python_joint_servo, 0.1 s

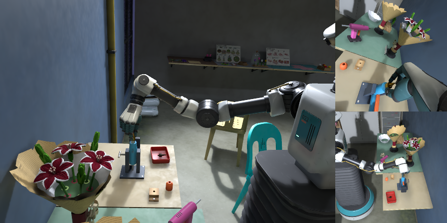R joints 64 18 53 46 -104 -65, 628 -295 198, 0 0 -100, 40 92 0, 7, tips 16 32 125, 15 64 125, 6 44 74, -10 40 66, -21 39 60. Torso joints 349. Base. Camera 602 582 697, -12 -91 -39, -99 10 7
arm.servo_j([1.124, 0.307, 0.932, 0.811, -1.817, -1.127])
arm.gripper.move(0.007)
arm.move_thumb(0.016, 0.032, 0.125)
arm.move_index(0.015, 0.064, 0.125)
arm.move_middle(0.006, 0.044, 0.074)
arm.move_ring(-0.010, 0.040, 0.066)
arm.move_little(-0.021, 0.039, 0.060)
torso.move(0.349)
base.move(0.000, 0.000, 0.000)

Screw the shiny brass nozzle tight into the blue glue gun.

arm.servo_j([1.127, 0.305, 0.929, 0.808, -1.817, -1.133])
arm.gripper.move(0.000)
arm.move_thumb(0.016, 0.041, 0.122)
arm.move_index(0.017, 0.048, 0.122)
arm.move_middle(0.006, 0.044, 0.071)
arm.move_ring(-0.010, 0.040, 0.063)
arm.move_little(-0.021, 0.039, 0.057)
